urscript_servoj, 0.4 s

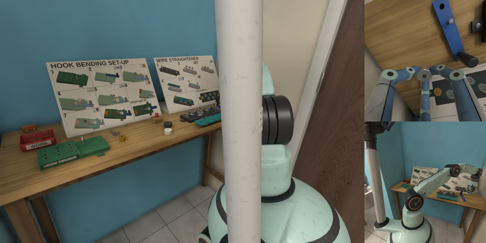R joints 59 53 45 9 76 -90, 336 -579 54, 0 -2 -100, 87 49 -1, 25, tips 0 -22 146, 17 9 146, -18 10 146. Torso joints 200. Base. Camera -162 439 364, 59 -70 -41, -76 -65 2
servoj([1.0303, 0.9236, 0.7815, 0.1532, 1.3258, -1.5738])
rq_move(209)
set_thumb([0.000, -0.022, 0.146])
set_index([0.017, 0.009, 0.146])
set_middle([-0.018, 0.010, 0.146])
set_torso([0.200])
set_base([0.000, 0.000, 0.0000])

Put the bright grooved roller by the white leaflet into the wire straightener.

servoj([1.0142, 0.6094, 1.2624, 0.1862, 0.9926, -1.6536])
rq_move(235)
set_thumb([0.000, -0.010, 0.141])
set_index([0.001, 0.001, 0.138])
set_middle([-0.002, 0.000, 0.138])
set_base([0.000, 0.000, 0.0001])
